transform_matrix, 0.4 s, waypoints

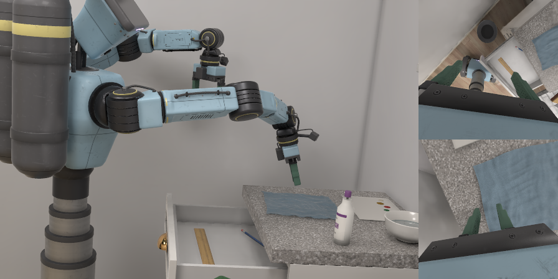R 637 -314 859, 21 -21 -95, -69 -73 1, 36. L 487 -20 1072, 0 0 -100, 0 -100 0, 110. Camera -843 -1512 1380, 66 72 -21, 75 -66 8
right matrix: 0.695 -0.687 0.214 0.637 -0.652 -0.727 -0.215 -0.314 0.303 0.009 -0.953 0.859; gripper: 0.036
left matrix: 1.000 0.000 0.000 0.487 0.000 -1.000 0.000 -0.020 0.000 0.000 -1.000 1.072; gripper: 0.110

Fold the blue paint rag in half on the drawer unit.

right matrix: 0.683 -0.692 0.234 0.644 -0.654 -0.722 -0.225 -0.312 0.325 0.001 -0.946 0.816
left matrix: 1.000 0.000 0.000 0.486 0.000 -1.000 0.000 -0.020 0.000 0.000 -1.000 1.072
